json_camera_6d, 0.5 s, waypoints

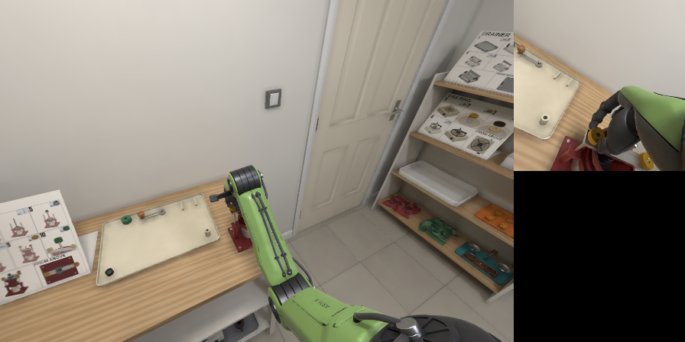R -80 119 719, 0 78 62, -33 -59 74, 2, tips 3 35 125, 27 58 125, 7 45 70, -10 42 62. Base. Camera 1581, 0 -80 -61
{"arm": {"position": [-0.080, 0.119, 0.719], "rotation": [-0.943, 0.206, -0.262, -0.334, -0.588, 0.737], "gripper": 0.002, "thumb": [0.003, 0.035, 0.125], "index": [0.027, 0.058, 0.125], "middle": [0.007, 0.045, 0.070], "ring": [-0.010, 0.042, 0.062]}, "base": [0.000, 0.000, 0.000]}

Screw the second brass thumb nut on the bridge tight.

{"arm": {"position": [-0.080, 0.119, 0.719], "rotation": [-0.943, 0.207, -0.261, -0.333, -0.587, 0.738], "gripper": 0.000, "thumb": [0.018, 0.041, 0.121], "index": [0.017, 0.053, 0.122], "middle": [0.007, 0.045, 0.069], "ring": [-0.010, 0.042, 0.062]}, "base": [0.000, 0.000, 0.000]}
